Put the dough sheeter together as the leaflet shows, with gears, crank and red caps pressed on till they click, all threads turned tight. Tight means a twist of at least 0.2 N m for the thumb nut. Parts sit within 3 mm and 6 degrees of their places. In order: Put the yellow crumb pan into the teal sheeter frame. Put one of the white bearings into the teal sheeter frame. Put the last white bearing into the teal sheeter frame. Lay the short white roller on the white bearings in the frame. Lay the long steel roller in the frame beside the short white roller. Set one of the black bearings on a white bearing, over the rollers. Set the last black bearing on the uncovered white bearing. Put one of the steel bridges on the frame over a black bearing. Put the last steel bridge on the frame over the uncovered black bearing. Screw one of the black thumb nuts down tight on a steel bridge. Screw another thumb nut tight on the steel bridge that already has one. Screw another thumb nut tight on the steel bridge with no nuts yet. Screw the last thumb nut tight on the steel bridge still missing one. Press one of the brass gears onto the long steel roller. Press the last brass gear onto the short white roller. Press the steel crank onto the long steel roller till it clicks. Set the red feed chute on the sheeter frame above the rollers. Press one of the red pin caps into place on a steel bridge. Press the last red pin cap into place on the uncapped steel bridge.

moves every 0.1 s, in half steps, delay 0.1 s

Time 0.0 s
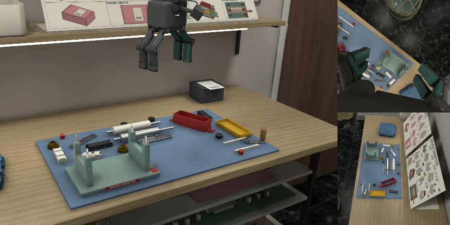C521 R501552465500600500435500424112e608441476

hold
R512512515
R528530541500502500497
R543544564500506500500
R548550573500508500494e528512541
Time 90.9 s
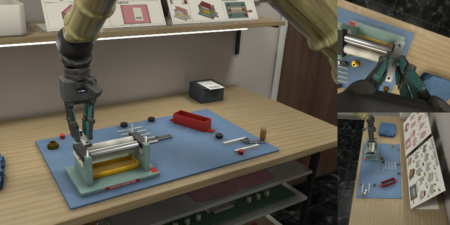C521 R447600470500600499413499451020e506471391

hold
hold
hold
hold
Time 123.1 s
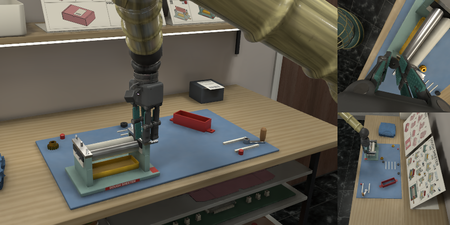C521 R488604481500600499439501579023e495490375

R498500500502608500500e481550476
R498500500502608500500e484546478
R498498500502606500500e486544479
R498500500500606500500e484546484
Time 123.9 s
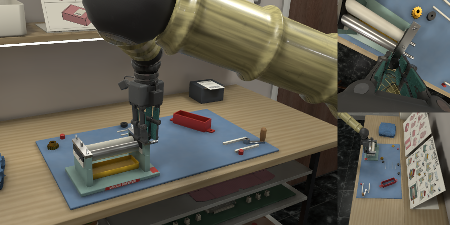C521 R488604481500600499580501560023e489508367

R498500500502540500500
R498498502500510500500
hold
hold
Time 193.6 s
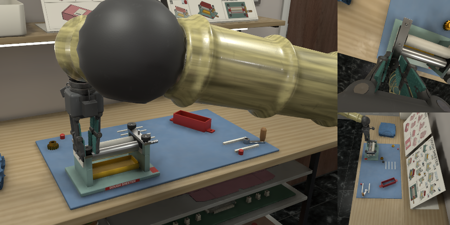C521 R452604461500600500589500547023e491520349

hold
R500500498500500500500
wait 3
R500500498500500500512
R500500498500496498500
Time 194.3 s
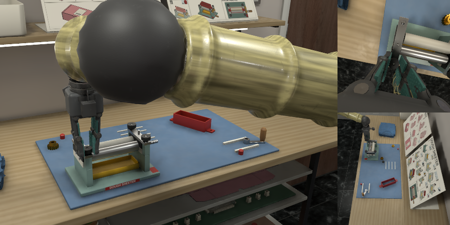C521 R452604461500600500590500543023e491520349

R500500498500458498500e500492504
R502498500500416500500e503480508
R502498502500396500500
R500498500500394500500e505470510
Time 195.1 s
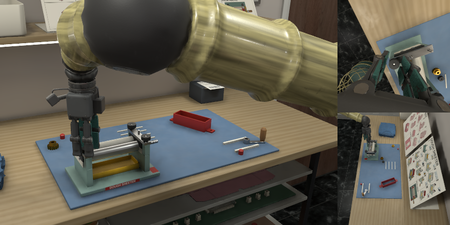C521 R452604460500600500504500600035e492511352

R500500500500394500500e508464517
R502500500500392500500e508468517
R502500500500392500500
R502496500500394500500e510460521
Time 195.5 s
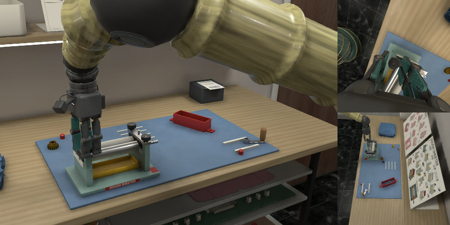C521 R452604460500600500432500573035e494504355

R500496500500394500500e508464521
R500498500500394500500
R500500498500394500500e513456527
R502500500500390500500
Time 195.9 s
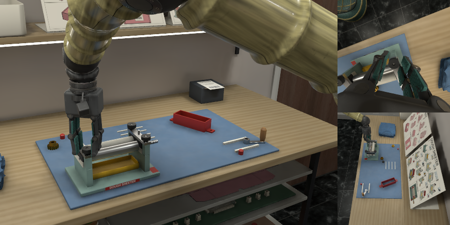C521 R452604460499600500401499513035e496495360

R502498500500388500500e516454535
R500498500500388500500
R500498498500388500500e518454540
R500498500500390500500
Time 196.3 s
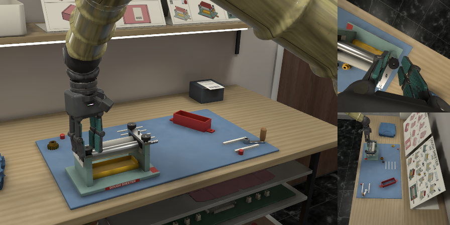C521 R452604460499600500430499429035e500485368

R502498500500390500500e521450550
R500498500500388500500
R500500500500388500500e526452560
R500500500500388500500
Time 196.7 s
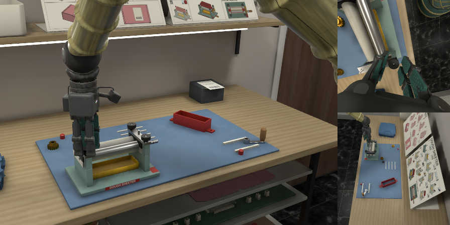C521 R452604460500600499505499400035e504474379

R502498500500388500500e529456567
R500496500500388500500
R500498498500390500500e532462573
R500498498500390500500e534466575
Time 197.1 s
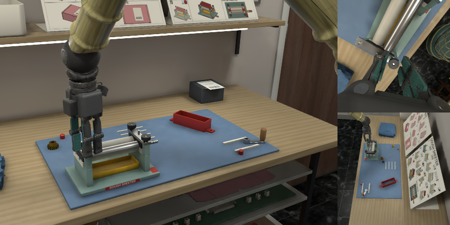C521 R452604460500600499577499437035e510465394

R500498500500406502480e529474563
R500498500500450502500
R502500498500506500500
R500500498500562500500
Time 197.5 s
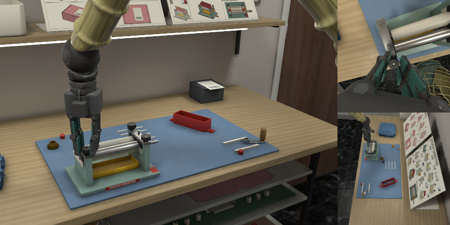C521 R452604461500600500600500493026e516459406

R500500498500598500500e471528431
R500500498500610500500
R500500498500612500490e463544417
R502500500500612498500
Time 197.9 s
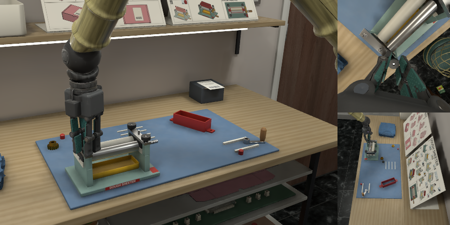C521 R452604460499600499579500439023e511464395

R502500500500612498500e466552423
R502500500500612498500
R502500500502612498500e471556433
R502500498502612498500e473558436
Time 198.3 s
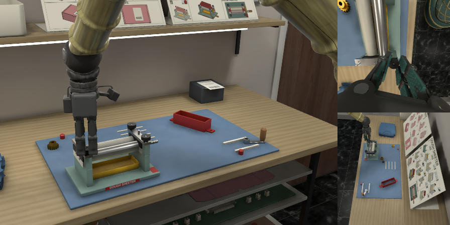C521 R452604460499600499508499400022e504474380

R502500498500612498500e476558442
R502500498500612498500
R502500500500612498500e479554454
R502500498500612498500
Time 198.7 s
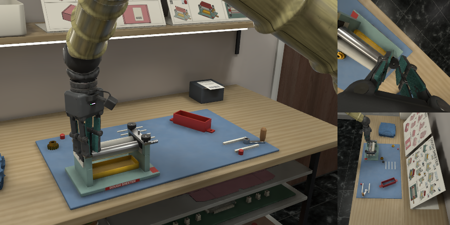C521 R452604460499600499432499427022e500485368

R502500498502612498500e482552462
R502500498500610498500e484552463
R500500498500606498500
R500500498500606498500e489544473
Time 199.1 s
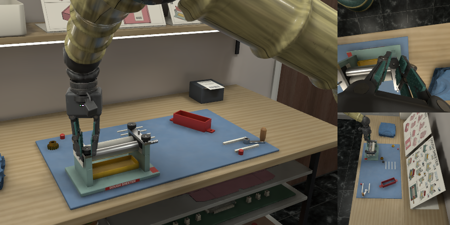C521 R452604460499600499400499501022e496495360

R502500498500606498500e488546477
R500500498500606498500e490544477
R500500498500608498500
R500500498500608500500e492536485
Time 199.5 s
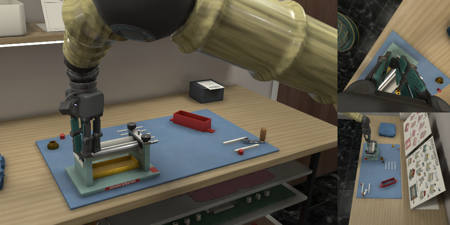C521 R452604460499600500430500571022e494505355

R500500498500606500500e492536485
R500500498500606500500e493536487
R500500498500606500500e493534489
R500500498500606500500
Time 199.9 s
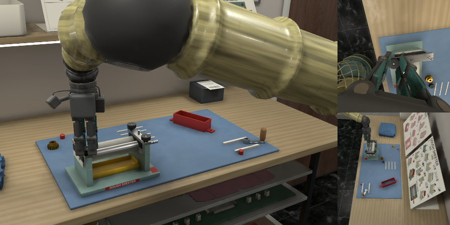C521 R452604460500600500491500600022e492512352

R500500498500606500500e495526492
R500500498500608500500e495530490
R500500498500608500500e495530492
R500500498500580500500
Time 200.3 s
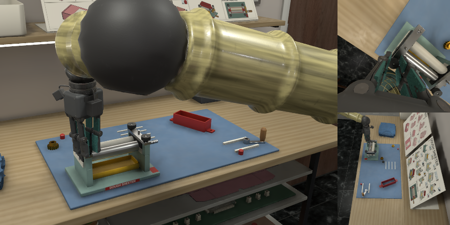C521 R452604461500600500565500576022e491518350

R500500498500536500500
hold
hold
R500500498500500500500
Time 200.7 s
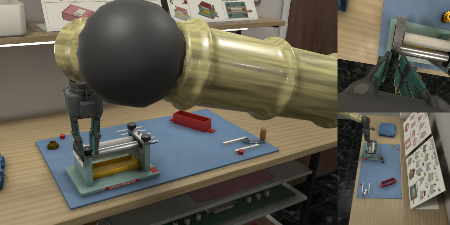C521 R452604461500600500592500539022e491521349

hold
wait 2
R500500498500500500512e500504498
R500500498500496500500e498510498
R500498500500458500500e500500500
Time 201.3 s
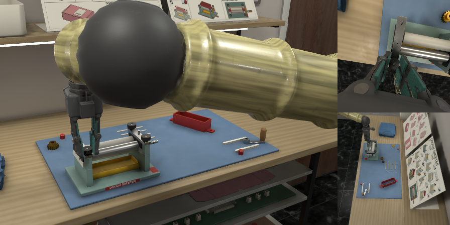C521 R452604460500600500592500539025e491521349

R502498502500416500500e503482506
R502498502500396500500e503476510
R502498500500394500500e505474506
R500500498500394500500e505474508
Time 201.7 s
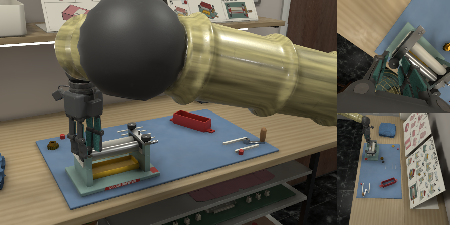C521 R452604460500600500554500584034e491519350

R500500498500394500500e505472510
R502500500500394500500e505470510
R502496500500394500500e505468512
R502498498500394500500e506468515
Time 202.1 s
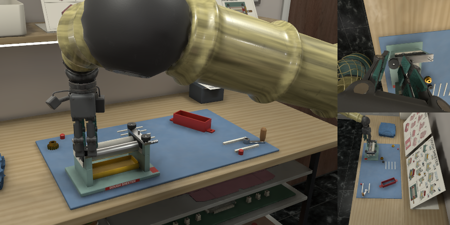C521 R452604460500600500479500598034e492513351

R500498498500392500500e507468513
R500498500500392500500
R502498500500394500500e508464519
R502500500500394500500
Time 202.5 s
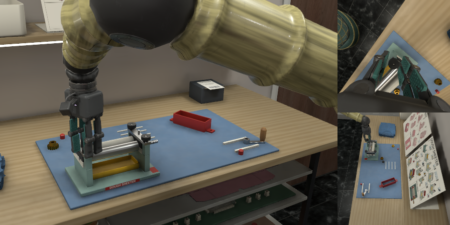C521 R452604460499600500415500553034e494505355

R500500500500394500500e508464521
R500498500500410500481
R502498500500454500500
R502498498500506500500
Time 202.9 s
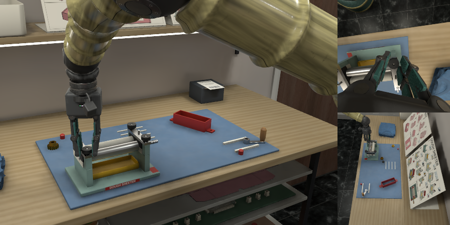C521 R452604460499600500401499487023e496498359

R500498498500558500500e492528483
R500498498500592500500
R500498498500606500500e490544477
R502498498500608500490
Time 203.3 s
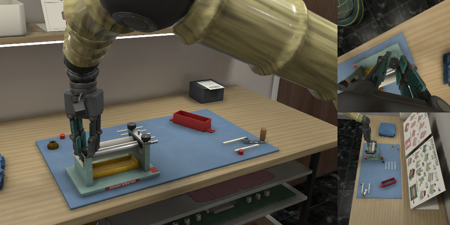C521 R452604460499600500403499523023e495501357

R500498498500606500500e492540481
R500498498500606500500
R500498498500606500500e492538485
R500498498500608500500
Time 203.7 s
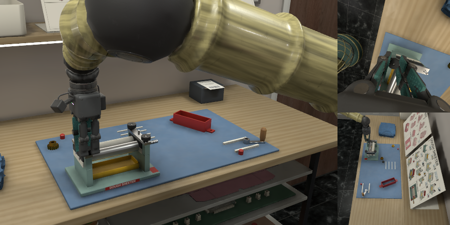C521 R452604460499600500457500590023e493509353

R500498498500608498500e493534489
R500498498500606500500
R500500498500584500500e497524488
R500500498500556500500
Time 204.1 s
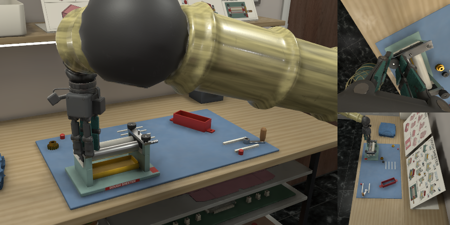C521 R452604461500600500531500595022e492516351

R502498498500474500500e502490502
hold
hold
hold
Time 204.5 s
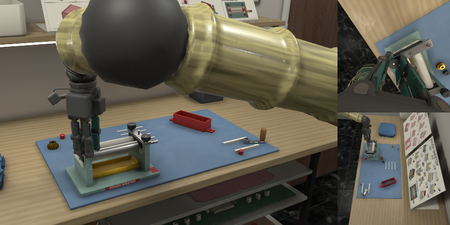C521 R452604460500600500527500596022e492516350

hold
R500498498500498500513
hold
hold
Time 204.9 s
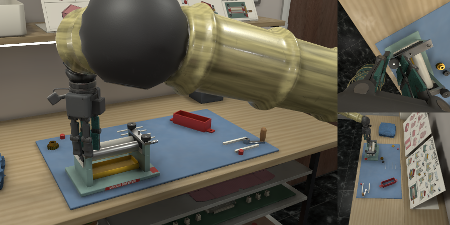C521 R452604460500600500526500596035e492516350

hold
R502488502
R502466502500498500500
R507458511500486500500
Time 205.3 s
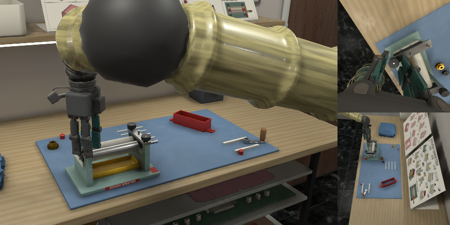C521 R452602461500600500526500597035e492515351

R515466529500466500500e499474526
R526480554498446500504e493474545
R534490573498430500500e489466568
R541496582498420498504e490462579
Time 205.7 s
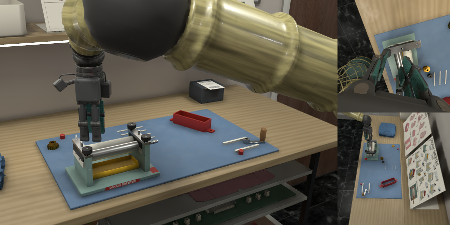C521 R456596469500600499496501600039e492509356

R541498580500416498500e493462581
R538498574498416500503e496462581
R536498573498416500500e501462582
R536502573498414500503e505462582
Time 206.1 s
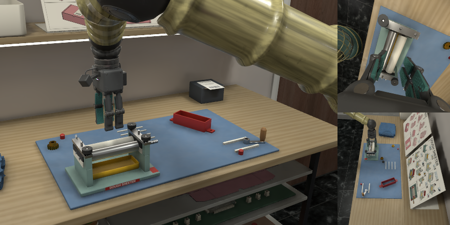C521 R464596486501600498439502579046e490501373

R534502571498414500500e509462584
R533504569498416500503e511464585
R531506569496416502500e513466587
R527516568498414502500e515470589
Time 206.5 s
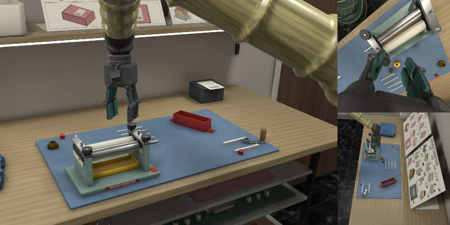C521 R471597501502600497404503528052e492493392

R523532564500414502500e515478589
R516548561500416504500e515488589
R512564559502416504500e514498591
R512574555504420504503e513506589
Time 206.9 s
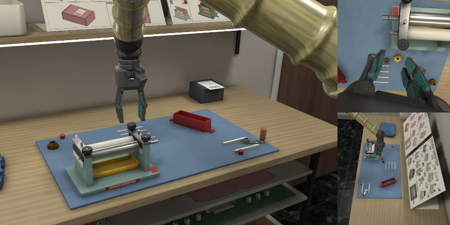C521 R475605515501600497406500466052e495488412

R509578547504426504500e513512583
R506568536502442504500e509516569
R504554520502464502500
R503534508502482502500
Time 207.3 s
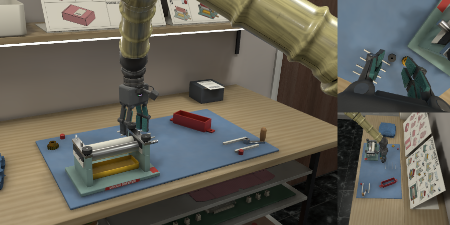C521 R477621525500600499433499426055e497490430

R502514500
hold
hold
hold
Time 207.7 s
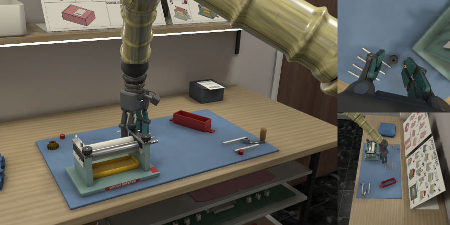C521 R477625525500600500437500423055e498492433

R500512500500502500482
R500524502
R500526500
R500522498
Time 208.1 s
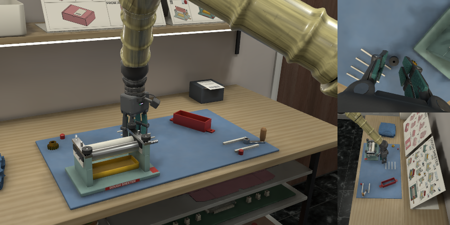C521 R477628526500600500436500423037e497493434

R502514498
R502506500
hold
hold
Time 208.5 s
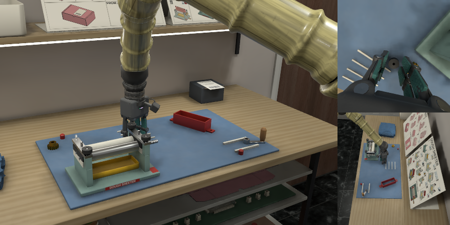C521 R477631525500600500436500423037e497495436

R502500498500500500479
hold
hold
hold
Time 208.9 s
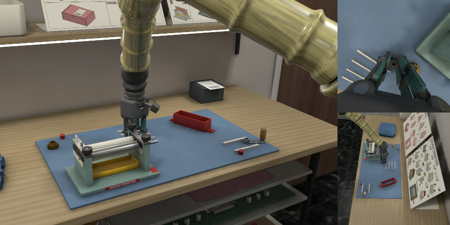C521 R477631525500600500436500423023e497495436

R500498498
hold
R500498498500500500490
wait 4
R500482498500496500500
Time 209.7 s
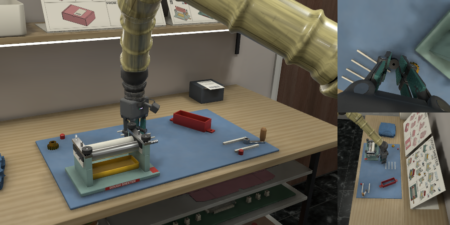C521 R477631525500600499436499423023e497495436

R495466494500490500500e504482483
R487460489500478500500e506478481
R480462482500464500500e511474487
R467462473500446500500e515466488
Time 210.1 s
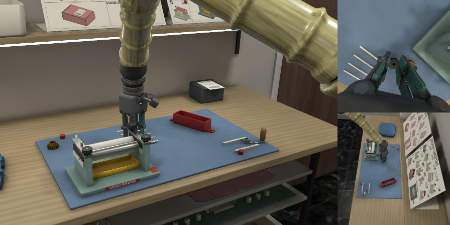C521 R476627525500600499440499420023e498492434

R458460468500432500500e517462490
R452460465498424500500e521460494
R454462461498422500500e524462497
R458464460498420500500e526462499
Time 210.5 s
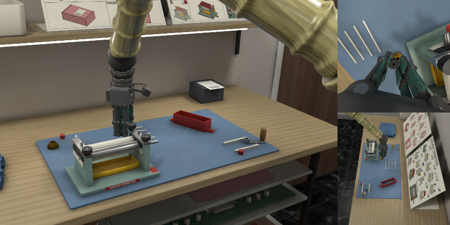C521 R469619519500600499479499402023e501484431

R461466458500420500500e528460501
R467468455500420502500e530460501
R469468455500420502500e530460503
R471468455500420502500e531462505
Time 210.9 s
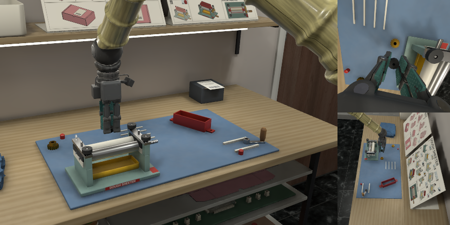C521 R460612511501600499538499407023e507476431

R471468455500420502500e531464507
R471470453500422500500
R471468451500420500500
R468468449498420500500
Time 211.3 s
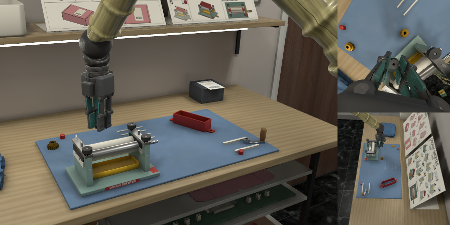C521 R453605500500600499587500451023e514468432

R468468449498420502500e529474511
R468470447500422502500e525478507
R468474445500426500500e523482510
R473482453500434500500e515490512
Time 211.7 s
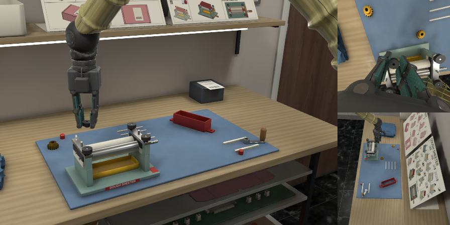C521 R447599490500600499600500501023e520462434

R478494464500446500500
R488512479500466500500
R495522488498484500500
R500518496498494502500
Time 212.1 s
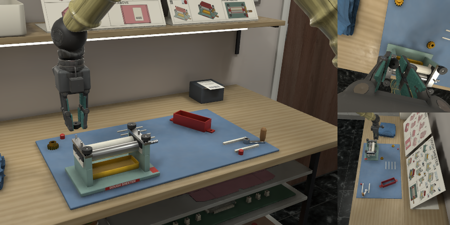C521 R441597481500600500588500547023e522462437

hold
hold
hold
hold
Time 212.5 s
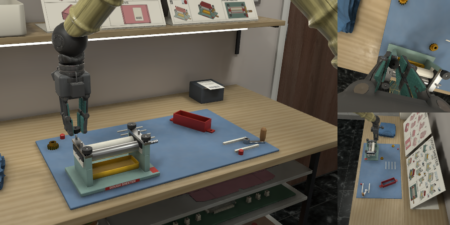C521 R441599481499600499587501549023e521463439

R500502498502500498500
R500504498
R500506498
R502508500
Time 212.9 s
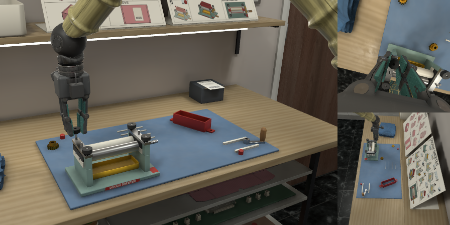C521 R441600480500600500587500549023e521463438

R502508500
R502508498
R502508498
R500508500
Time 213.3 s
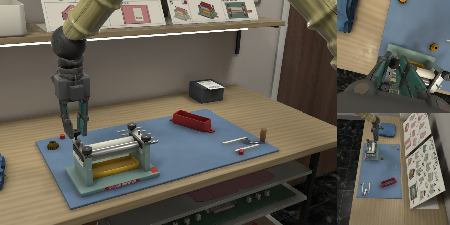C521 R441601480500600500587500549023e520464438

R500506500
R500506498
hold
R500500498
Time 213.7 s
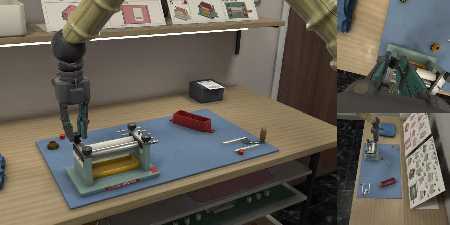C521 R441603480500600500587500549023e519465438

hold
hold
R500500500500546502500e485502469
R500500500500592502500
R500500498500610500500e460512424
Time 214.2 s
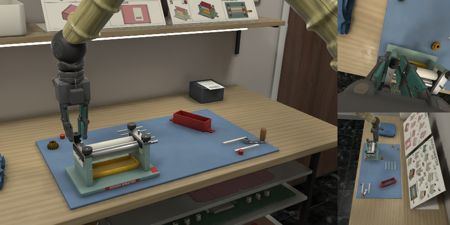C521 R441604480500600500593500538023e518465436

R500500498500612500500
R500500500502612500500
R500500500502614500500e459528418
R500500500502612500500
